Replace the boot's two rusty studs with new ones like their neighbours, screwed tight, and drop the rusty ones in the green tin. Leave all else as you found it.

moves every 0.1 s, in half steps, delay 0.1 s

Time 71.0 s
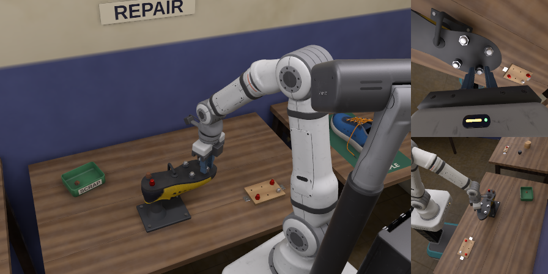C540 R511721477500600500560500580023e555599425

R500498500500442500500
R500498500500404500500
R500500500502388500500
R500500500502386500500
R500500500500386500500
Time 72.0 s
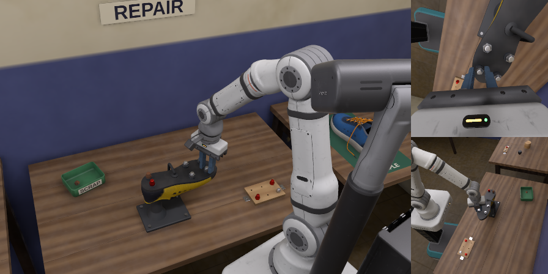C540 R511721477500600500410500543023e555599425

R500498500502386498500
R500498500500386498500
R500500500500386498500
R500500500500386500500
R500500500500386500500
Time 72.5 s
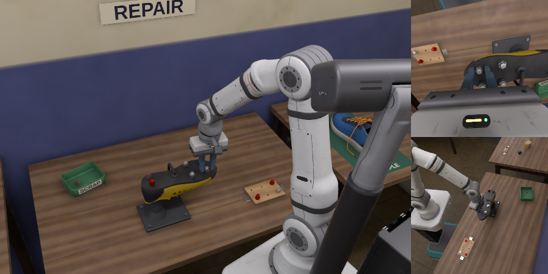C540 R511721477500600500415500447023e555599425

R500500500502386500500
R500500500502386498500
R502500500502386498500
R500500500500386498500
R500500500500386500500
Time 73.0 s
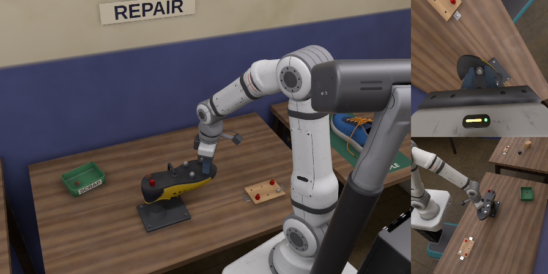C540 R511721477500600500489500401023e555599425

R500498500500386500500
R502498500502386500500
R500500500502386498500
R500500500502386498500
R500500500500386498500
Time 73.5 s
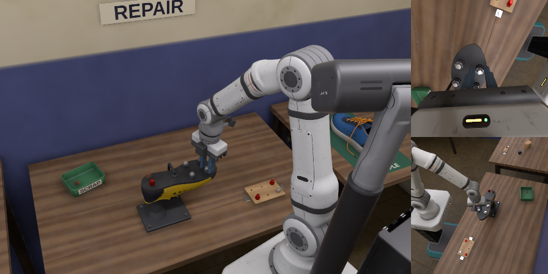C540 R511721477500600500584500446023e555599425

R500500500500404500500
R500500500500444500500
hold
hold
R500500500500500500477
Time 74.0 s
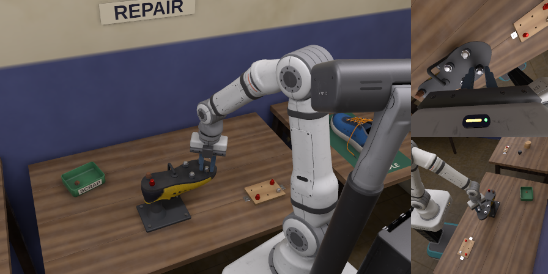C540 R511721477500600500599500488023e555599425

hold
hold
hold
R500498500500504500500
R500500500500538500500
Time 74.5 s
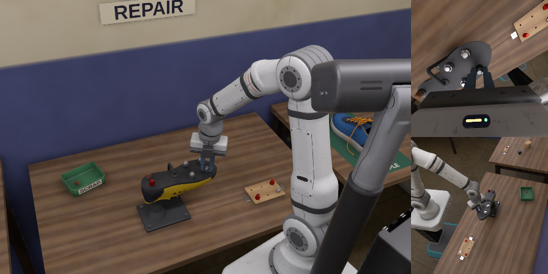C540 R511721477500600500599500488015e555599425

R500500500500580500500
R500500500500606500500
R500500500500612502500
R500500500500614502500
R498500500498614502500
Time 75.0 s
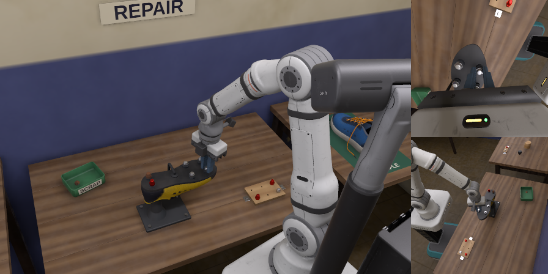C540 R511721477500600500556500417015e555599425

R498500500498614502500
R498500500500614502500
R498500500500614502500
R498500500500614502500
R498500500500614502500
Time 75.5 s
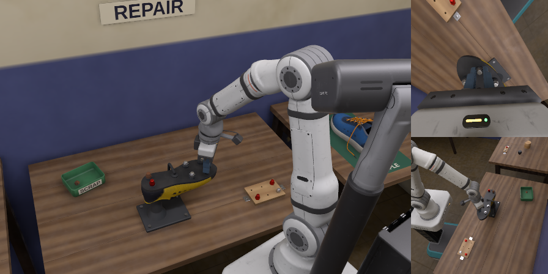C540 R511722477500600500469500405015e555599425

R498500502500614502500
R498500502500614502500
R500500502500614502500
R500500502500614502500
R500500502500614502500
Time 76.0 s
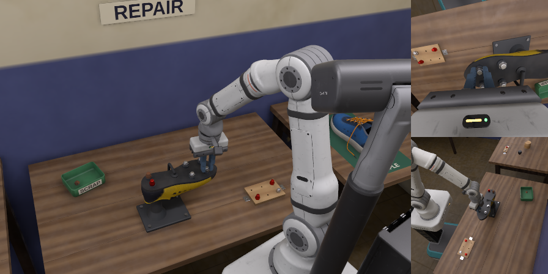C540 R511722477500600500401500485015e555599425

R500500502500614502500
R500500502500614502500
R500500502500614502500
R500500502500614500500
R500500502500614500500
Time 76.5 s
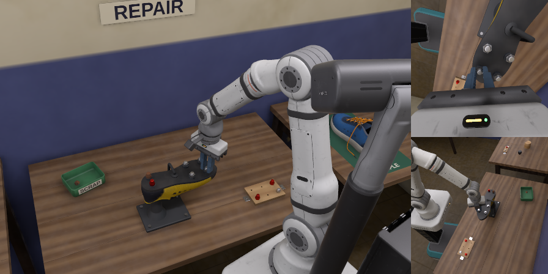C540 R511722477500600500434500575015e555599425

R500500502500614502500
R500500500500616502500
R502500500500616502500
R500500500500614502500
R500500500500610502500
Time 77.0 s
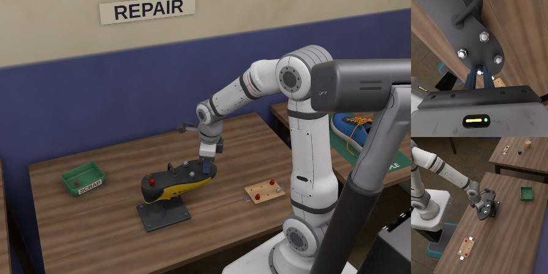C540 R511722477500600500529500596015e555599425

R500500500500578500500
R500500500500536500500
hold
hold
R500498500500500500510
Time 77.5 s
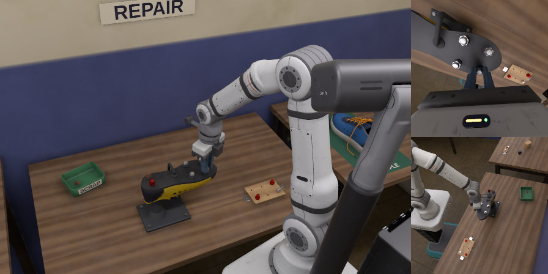C540 R511722477500600500560500580015e555599425

R500498500500500500509
hold
hold
R500500500500496500500
R500500500500466500500
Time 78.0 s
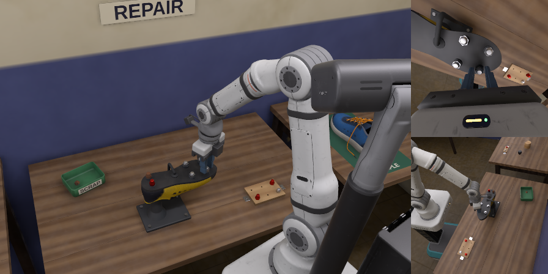C540 R511721477500600500560500580024e555599425

R500500500500426500500
R500500500500400500500
R502500500500392500500
R502500500502392500500
R500500500502392500500
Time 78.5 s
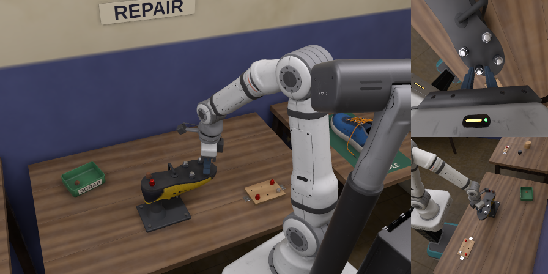C540 R511722477500600500483500599024e555599425

R500500498500392498500
R500500500500392498500
R500500500500392500500
R500500500500392500500
R500500500502392498500
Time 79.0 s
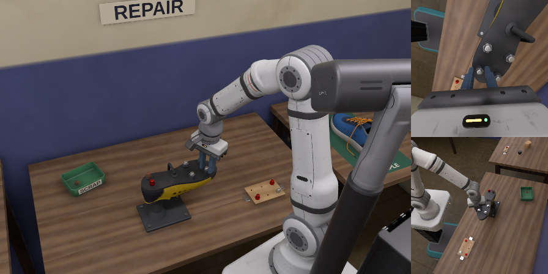C540 R511722477499600500414500552024e555599425

R500500500502392498500
R500498500500392500500
R500498500500392500500
R500500500500394500500
R500500500502392498500
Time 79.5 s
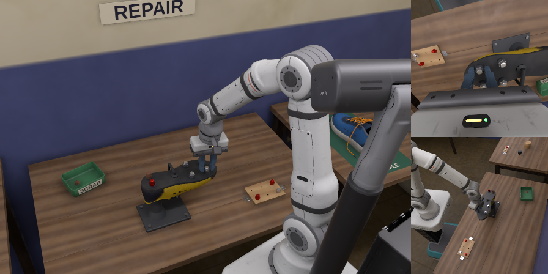C540 R511722477499600500412499452024e555599425

R500500500502392498500
R500500500500392498500
R500500500500392500500
R500500500500392500500
R500498498502392500500
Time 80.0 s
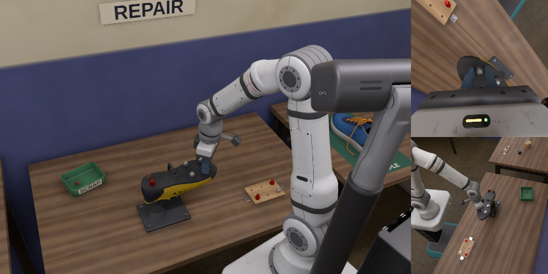C540 R511722477499600500489500401024e555599425

R500498500502396498500
R500500500500428498500
R500500500500468500500
R500500500500492500500
hold
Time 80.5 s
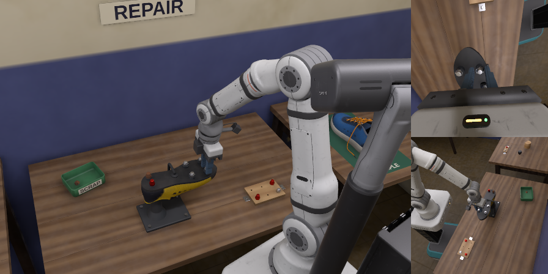C540 R511721477500600500539500408024e555599425

R500500500500500500476
hold
hold
hold
R500500500500504500500
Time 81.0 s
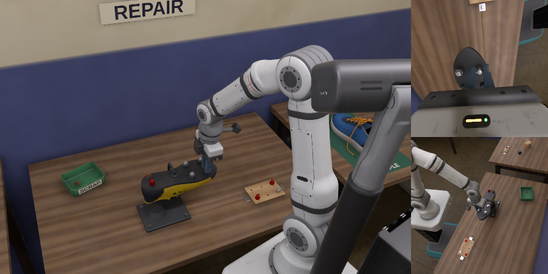C540 R511722477500600500539500408015e555599425

R500500500500536500500
R500500500500578500500
R500500500500606502500
R500500500498612502500
R500500500498612502500
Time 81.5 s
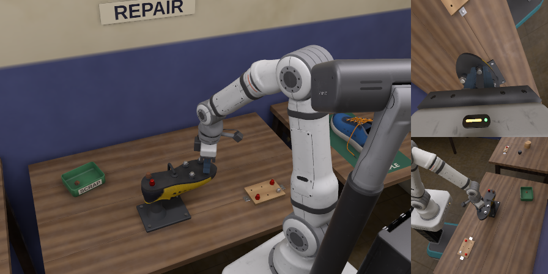C540 R511722477500600500475500403015e555599425

R500500500498612502500
R500500500500614502500
R500500500498614502500
R500500500498612502500
R500500500500612502500
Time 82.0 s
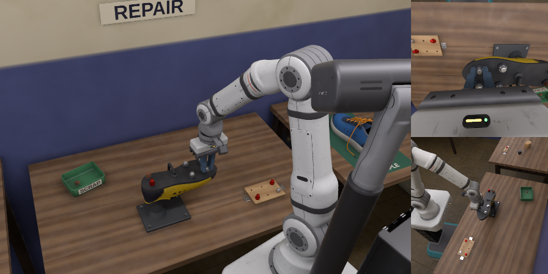C540 R511722477500600500405500468015e555599425

R500500500500614502500
R500500500500614502500
R500500500498612502500
R500500500500612502500
R500500500500608502500
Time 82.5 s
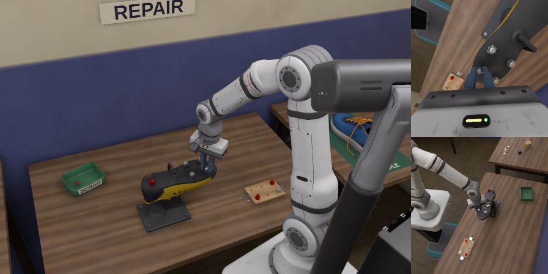C540 R511722477500600500421500562015e555599425

R500500500500602502500
R500500500500592502500
R500500500500578502500
R498500500500564502500
R498500500500552500500
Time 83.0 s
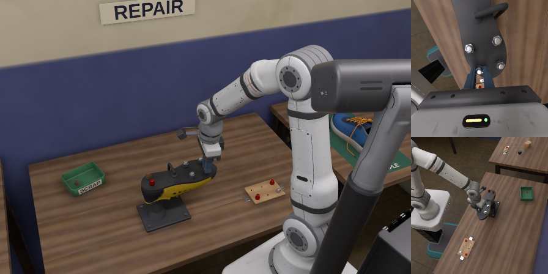C540 R511722477500600499485500599015e555599425

R498500500500542500500
R500500500500536502500
R500500500502526502500
hold
R500500500500504500500
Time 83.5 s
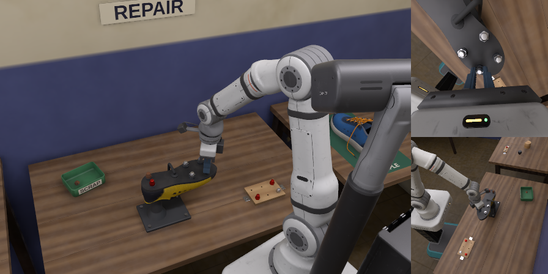C540 R511722477500600500511500599015e555599425

hold
R500500500500502500510
R500500500500502500508
hold
hold
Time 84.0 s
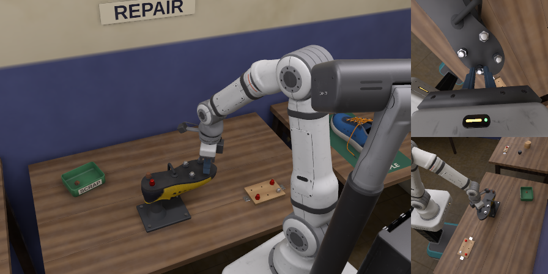C540 R511722477500600500511500599024e555599425

R500498500
R500484500
R498466500
R484450496
R463444491
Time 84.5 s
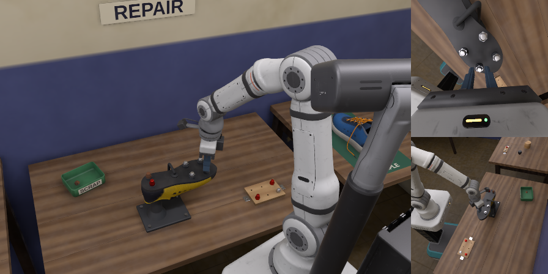C540 R511717477499600500512500599023e556598423

R431458485
R408480480
R392496478
R390500477500498500500
R396500476
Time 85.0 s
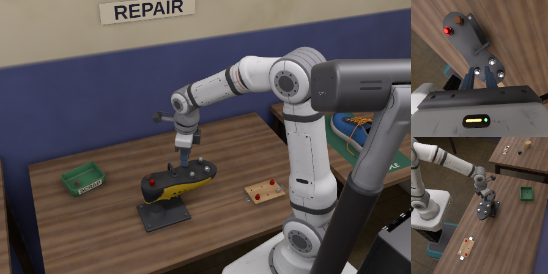C540 R490710472500600500511500599023e551599422

R402500477500498502500
R416500481500498502500
R429500485
R449504489500498500500
R465508493
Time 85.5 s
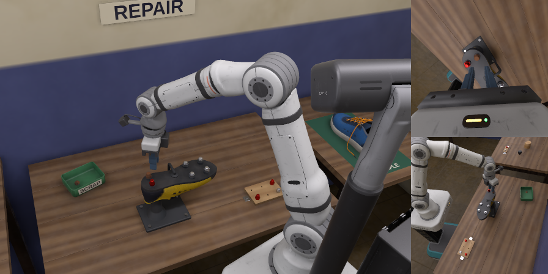C540 R467711467500600500509500600023e536605425

R482508496
hold
hold
hold
hold
hold
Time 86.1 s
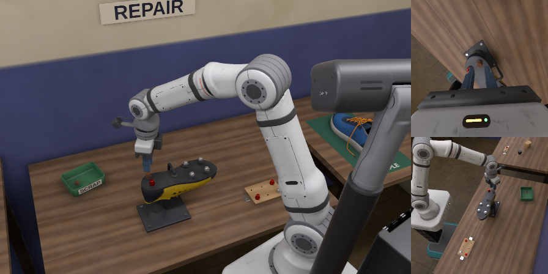C540 R465712466500600500509500600023e534606425

R500512500500498502500
R500526502
R500538502
R500540500
R500534500500498500500
R502524500
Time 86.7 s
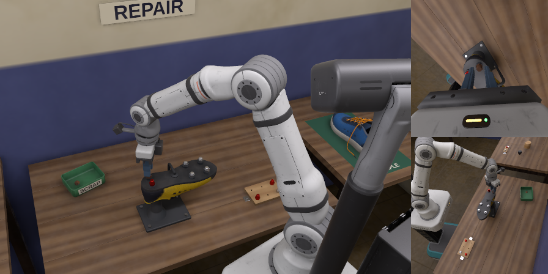C540 R465719467500600500508500600023e531608427

R500512500
hold
hold
hold
R500500500500500500477
hold
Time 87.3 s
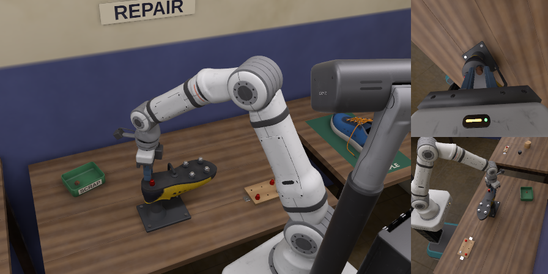C540 R465722467499600500507500600023e531609428

hold
hold
R500498500500494500500
R500498500500456500500
R500498500500414500500
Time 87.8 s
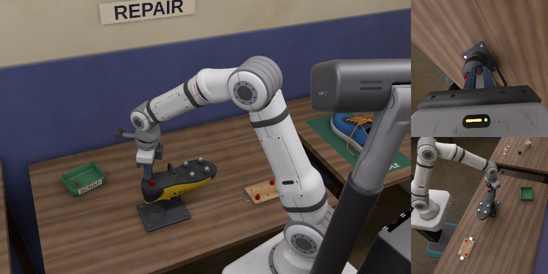C540 R465722467500600500504500600015e530609428

R500498500502392498500
R500498500502388498500
R500498500502386500500
R500498500500386500500
R500498500500386500500
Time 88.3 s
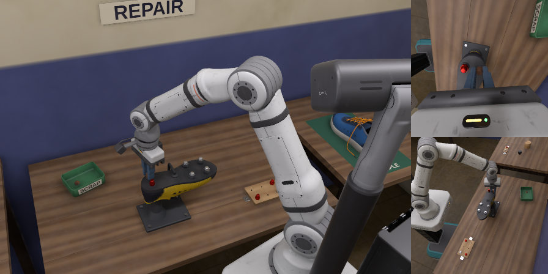C540 R465722467499600500421500561015e530609428

R500498500502386500500
R500498500502386500500
R500498500502388498500
R500498500502388498500
R500496500502386500500
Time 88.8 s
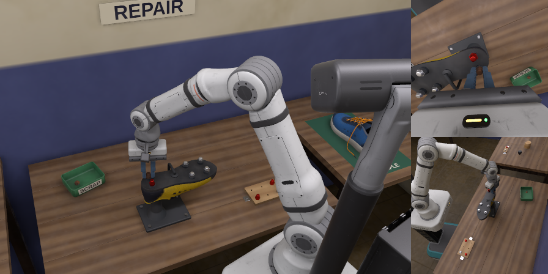C540 R465722467500600499403500476015e530609428

R500496500502386500500
R500496500502388500500
R500496500502388500500
R500496500502386500500
R500496500502386500500
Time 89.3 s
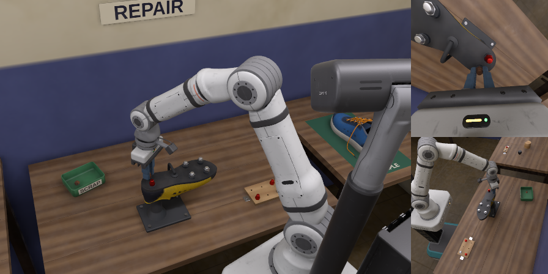C540 R465722467500600499477499403015e530609428

R500496500502386500500
R500496500502386500500
R500496500502386500500
R500496500502388500500
R500496500502388500500
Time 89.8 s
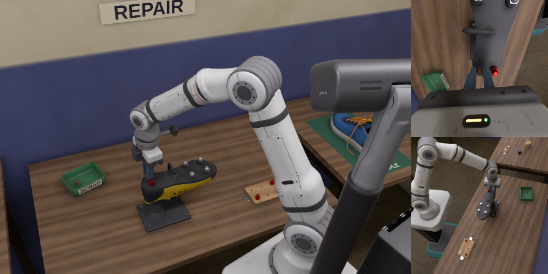C540 R465722467500600499562499422015e530609428

R500496500502386502500
R500496500502386502500
R500496500502388500500
R500496500502388500500
R500496500502386500500
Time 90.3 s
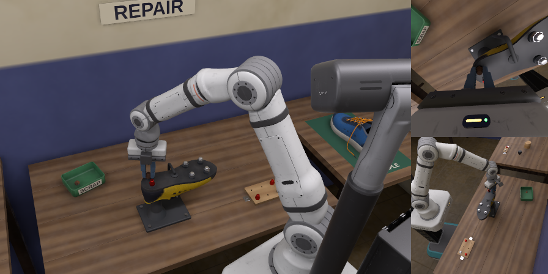C540 R465722467501600500598500519015e530609428

R500496500502394502500
R500496500502430500500
hold
hold
hold
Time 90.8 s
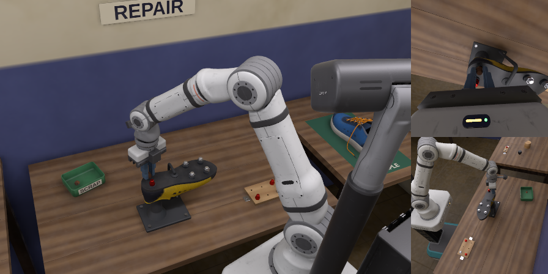C540 R465722467500600500569500572015e530609428

R500496500500500502510
R500496500500500502508
hold
hold
hold
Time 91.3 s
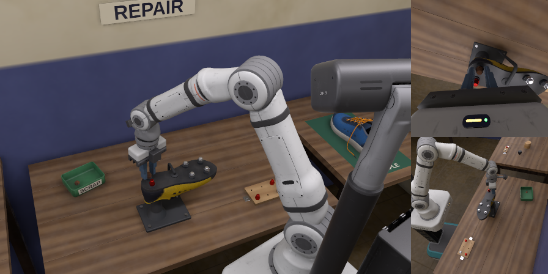C540 R465721467499600500569501572023e531608428

hold
R502500498500524500500
R502500500500566500500
R500500500498600500500
R500500500498612500500
R500500500498614500500
